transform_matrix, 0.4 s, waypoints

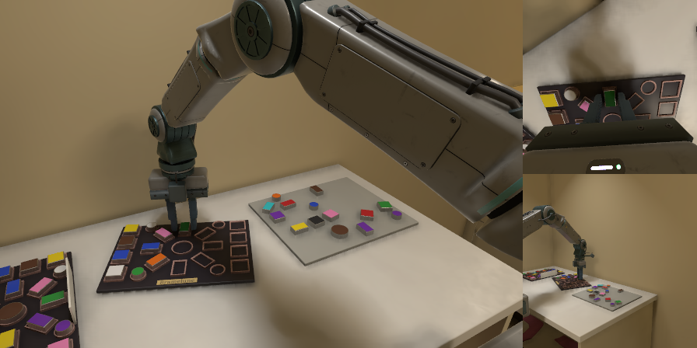R 687 173 28, -1 1 -100, -37 -93 -1, 29. Base. Camera 31 319 469, 80 -40 -45, -45 -89 -1
matrix: 0.929 -0.370 -0.010 0.687 -0.370 -0.929 0.010 0.173 -0.013 -0.006 -1.000 0.028; gripper: 0.029
base: 0.000 0.000 0.000

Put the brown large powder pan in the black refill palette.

matrix: 0.927 -0.375 -0.007 0.667 -0.374 -0.927 0.011 0.137 -0.011 -0.008 -1.000 0.052; gripper: 0.042
base: 0.000 0.000 0.001
